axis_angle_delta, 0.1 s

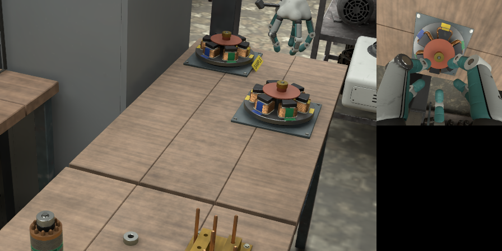R 357 -138 1087, 0 0 -100, -65 -76 0, 60, tips 0 -38 147, 36 -12 146, 22 30 146, -22 31 147, -36 -12 146. Base. Camera 129 1565 1707, 26 -84 -47, -94 -32 6

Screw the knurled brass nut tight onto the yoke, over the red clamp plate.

done
